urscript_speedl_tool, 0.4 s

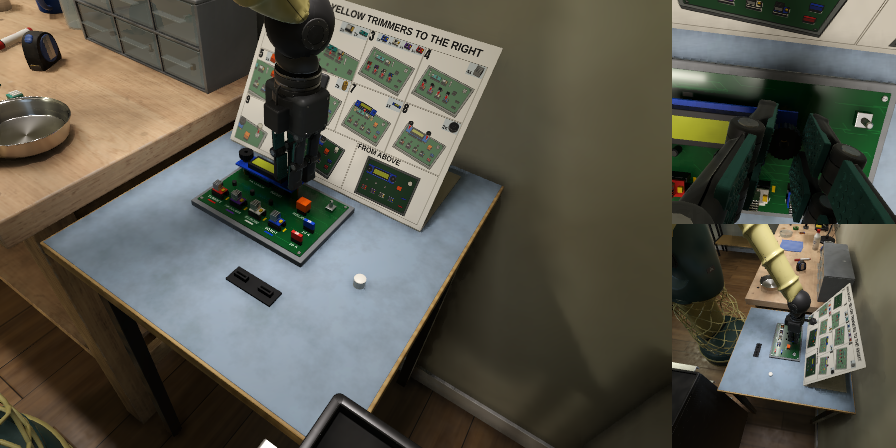R -30 423 555, -1 100 1, 73 2 -69, 21. Base. Camera 494, 6 70 72, 100 -9 0

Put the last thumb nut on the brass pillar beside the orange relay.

speedl(in_tool([0.000, -0.001, 0.000, -0.02, 0.01, 0.01]), a=5)
rq_move(172)
set_base([0.000, 0.000, 0.000])
